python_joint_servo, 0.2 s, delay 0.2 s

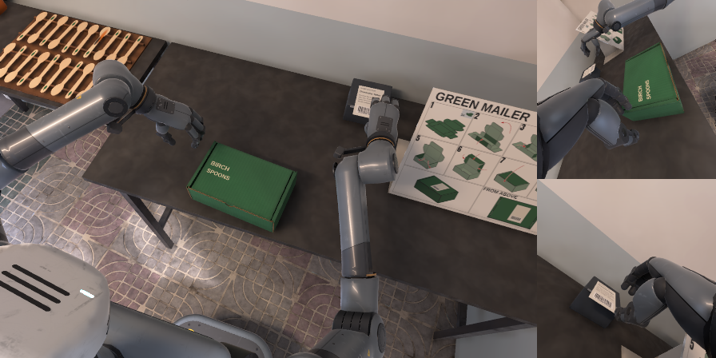R joints 27 28 -13 89 4 -37 30, 783 -272 919, 62 1 -78, 78 3 62, 34, tips 17 21 123, 26 72 124, 6 72 125, -15 72 121. L joints 38 67 -27 116 94 -71 -25, 557 174 920, 1 0 -100, -32 95 -1, 40, tips 17 -19 124, 26 -75 125, 6 -75 124, -15 -75 121. Torso joints 569. Base. Camera 144 -185 1659, 45 14 -88, 31 -95 0
right.servo_j([0.476, 0.496, -0.229, 1.560, 0.064, -0.641, 0.523])
right.gripper.move(0.034)
right.move_thumb(0.017, 0.021, 0.123)
right.move_index(0.026, 0.072, 0.124)
right.move_middle(0.006, 0.072, 0.125)
right.move_ring(-0.015, 0.072, 0.121)
left.servo_j([0.663, 1.164, -0.470, 2.022, 1.649, -1.236, -0.435])
left.gripper.move(0.040)
left.move_thumb(0.017, -0.019, 0.124)
left.move_index(0.026, -0.075, 0.125)
left.move_middle(0.006, -0.075, 0.124)
left.move_ring(-0.015, -0.075, 0.121)
torso.move(0.569)
base.move(0.000, 0.000, 0.000)

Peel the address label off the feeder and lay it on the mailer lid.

right.servo_j([0.383, 0.138, -0.008, 1.367, -0.393, -0.121, 0.536])
right.gripper.move(0.035)
right.move_thumb(0.016, 0.022, 0.124)
right.move_ring(-0.014, 0.072, 0.121)
left.servo_j([0.664, 1.162, -0.472, 2.019, 1.648, -1.236, -0.436])
left.move_index(0.026, -0.075, 0.124)
left.move_middle(0.006, -0.076, 0.124)
base.move(0.000, 0.000, 0.001)
